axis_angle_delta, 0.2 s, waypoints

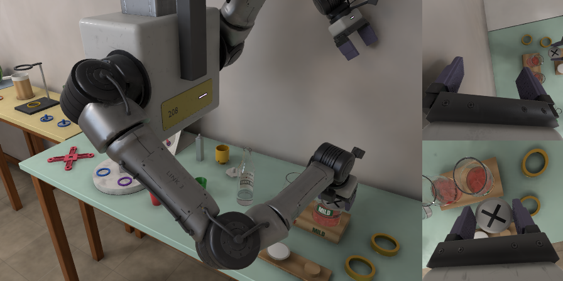R 444 169 174, 6 46 -89, 99 -13 0, 65. L 381 469 509, 67 2 -74, -26 -93 -26, 94. Base. Camera 556 -615 749, -48 73 -48, 84 55 -1

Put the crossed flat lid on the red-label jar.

right position: -4.6 2.5 1.5; rotation: 0.00 0.00 1.00 3.5; gripper: 6.2
left position: 0.0 0.0 0.0
base: 0.0 0.0 0.0
